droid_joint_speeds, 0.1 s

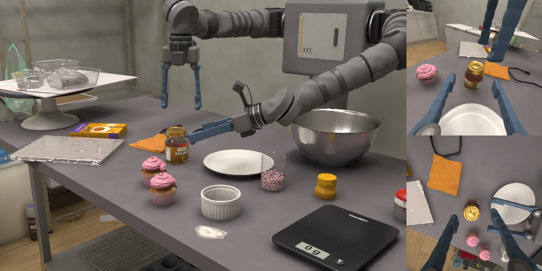R joints 90 12 -77 46 -143 123 138, 699 -139 173, 0 -1 -100, -52 85 -1, 82. L joints 86 21 -114 67 3 28 -111, 698 -67 99, 30 -88 -37, -95 -32 0, 94. Camera 1610 691 463, -74 -61 -30, -63 77 0

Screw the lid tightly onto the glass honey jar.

[0.00, 0.00, 0.00, 0.01, 0.00, 0.00, 0.00, 0.34, 0.02, 0.01, 0.00, 0.02, -0.03, 0.00, 0.03, 0.24]
